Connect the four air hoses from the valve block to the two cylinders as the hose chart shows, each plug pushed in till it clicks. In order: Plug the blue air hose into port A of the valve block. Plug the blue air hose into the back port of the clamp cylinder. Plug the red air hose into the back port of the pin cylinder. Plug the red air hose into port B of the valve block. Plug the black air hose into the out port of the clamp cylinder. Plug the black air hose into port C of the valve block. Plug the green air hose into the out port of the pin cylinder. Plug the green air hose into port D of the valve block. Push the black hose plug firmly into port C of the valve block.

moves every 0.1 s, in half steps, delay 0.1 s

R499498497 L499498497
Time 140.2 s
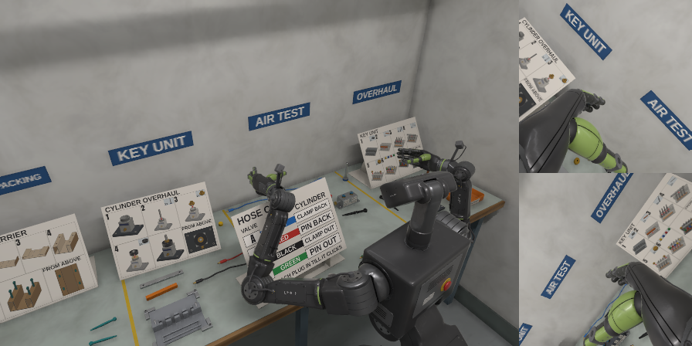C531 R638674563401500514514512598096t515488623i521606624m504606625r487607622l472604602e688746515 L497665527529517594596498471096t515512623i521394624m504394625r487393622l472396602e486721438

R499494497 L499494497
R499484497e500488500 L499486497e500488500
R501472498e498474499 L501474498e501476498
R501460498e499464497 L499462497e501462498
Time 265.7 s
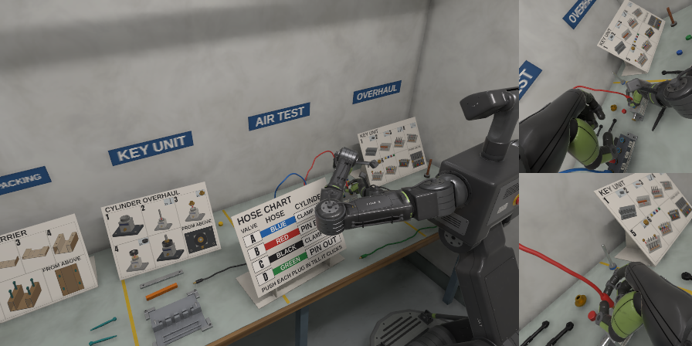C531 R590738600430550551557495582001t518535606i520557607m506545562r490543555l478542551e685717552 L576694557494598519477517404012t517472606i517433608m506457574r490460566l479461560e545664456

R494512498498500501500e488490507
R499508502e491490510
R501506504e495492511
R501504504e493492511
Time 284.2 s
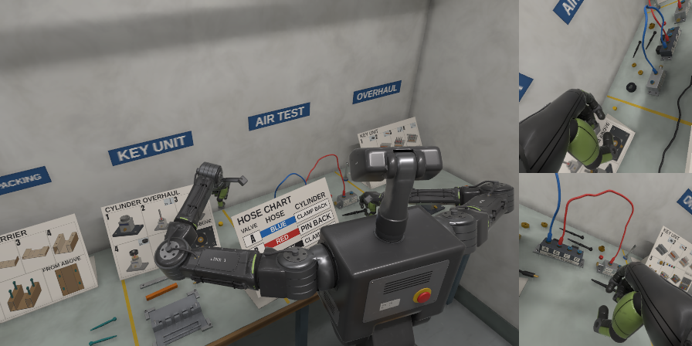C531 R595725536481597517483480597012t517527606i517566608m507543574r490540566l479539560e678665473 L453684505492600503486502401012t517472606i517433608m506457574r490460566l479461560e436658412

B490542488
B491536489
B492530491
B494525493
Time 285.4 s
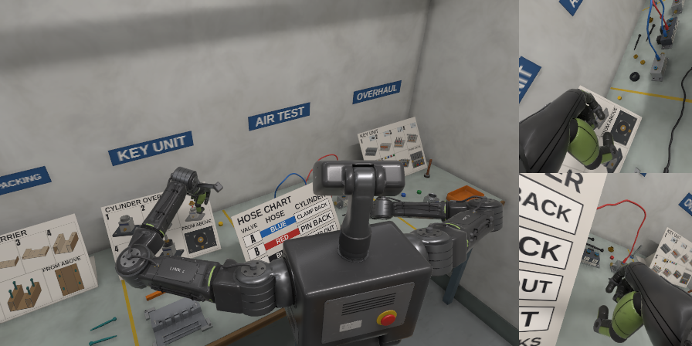C531 R580725522481597517488480597012t517527606i517566608m507543574r490540566l479539560e658665453 L437684499492600503481501402012t517472606i517433608m506457574r490460566l479461560e413658405

R508496493500494496500 L487516491500496502500
R519496491502488494500 L475536484500492502500
R533494485501480490500 L462558475500488504500
R541492479501472486500 L454574469500484506500
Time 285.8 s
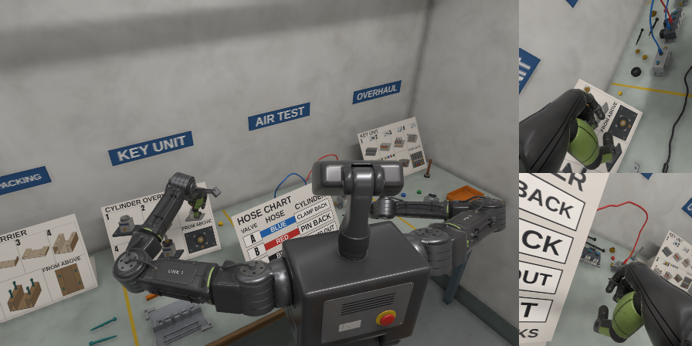C531 R583725521484597517482480596012t517527606i517566608m507543574r490540566l479539560e659664452 L433689497490600503485501401012t517472606i517433608m506457574r490460566l479461560e412659403

R550490474503466482500 L449592464499478510500
R558490470502462480500 L449606462499474514500
R563488463502460478500 L459616461497470516500
R567486459502458476500 L471620462496466520500
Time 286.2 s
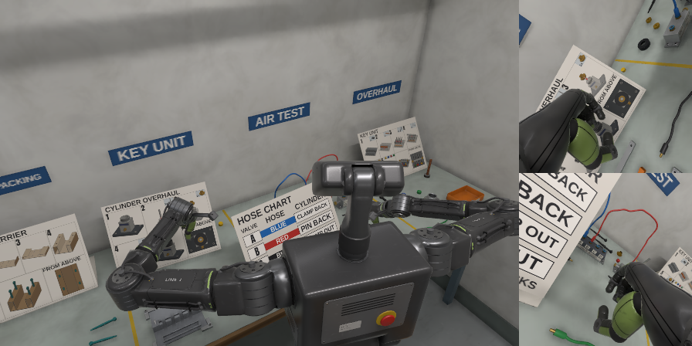C531 R595723515494599515455484588012t517527606i517566608m507543574r490540566l479539560e665659442 L422710490482598499503500400012t517472606i517433608m506457574r490460566l479461560e410663393

R569486453504456474500 L489620465494462525500
R566486449506456471500 L508616469494460527500e517550539
R556486452506460475500 L520598476494462527500e522552550
R545488458504468480500 L527578482496468524500
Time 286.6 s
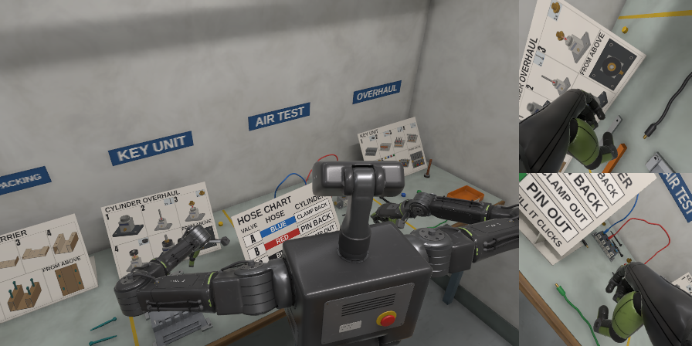C531 R611720504509598519426493567012t517527606i517566608m507543574r490540566l479539560e672654425 L420738482466593486534498406012t517472606i517433608m506457574r490460566l479461560e413674398

R532490469503478486500 L525554488496476520500
R520494478501484490500 L519534492497484514500
R511496487 L512514497498490506500
L504504498
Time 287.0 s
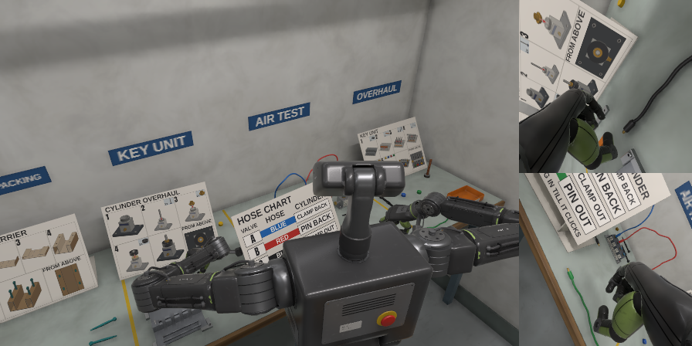C531 R616719500514596522418499557012t517527606i517566608m507543574r490540566l479539560e674653419 L424746480459589479546500411012t517472606i517433608m506457574r490460566l479461560e418681405

hold
hold
hold
L504516500500498500500
L506534504
